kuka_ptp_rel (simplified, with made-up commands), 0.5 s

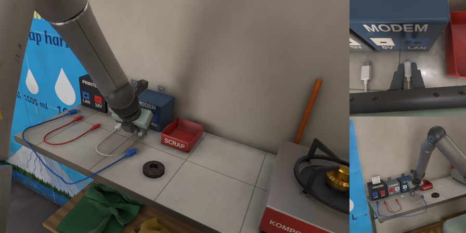R joints -34 38 -20 112 -40 -4 57, 619 161 16, 57 6 -82, 10 -99 0, 13. Torso joints 493. Camera 22 -224 464, 80 36 -48, 45 -89 8

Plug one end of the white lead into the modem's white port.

PTP_REL {A1 0.34, A2 -3.41, A3 2.42, A4 -0.76, A5 0.61, A6 5.61, A7 0.65}
GRIP(0.4)
